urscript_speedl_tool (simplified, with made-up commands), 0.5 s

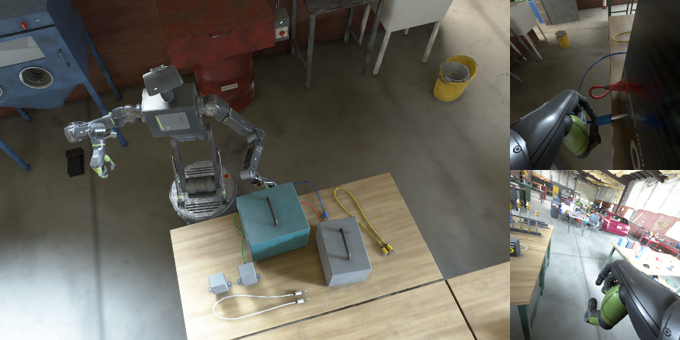R -817 1673 984, 27 91 -32, -26 -25 -93, 16, tips 17 25 106, 17 68 107, 6 44 74, -10 40 66, -21 39 59. L -31 2010 1011, 12 89 -44, -77 -20 -61, 0, tips 14 -37 106, 19 -54 109, 6 -45 62, -10 -43 55, -22 -42 51. Base. Camera 2040, -5 86 51, 100 6 0

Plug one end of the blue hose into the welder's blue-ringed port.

right: speedl(in_tool([0.000, 0.000, 0.000, 0.00, 0.00, 0.00]), a=5)
right: rq_move(213)
right: set_thumb([0.000, 0.000, 0.000])
right: set_index([0.000, 0.000, 0.000])
right: set_middle([0.000, 0.000, 0.000])
right: set_ring([0.000, 0.000, 0.000])
right: set_little([0.000, 0.000, 0.000])
left: speedl(in_tool([0.001, -0.003, 0.017, 0.00, 0.00, 0.00]), a=5)
left: rq_move(254)
left: set_thumb([0.000, 0.000, 0.000])
left: set_index([0.000, 0.000, 0.000])
left: set_middle([0.000, 0.000, 0.000])
left: set_ring([0.000, 0.000, 0.000])
left: set_little([0.000, 0.000, 0.000])
set_base([0.000, 0.000, 0.000])
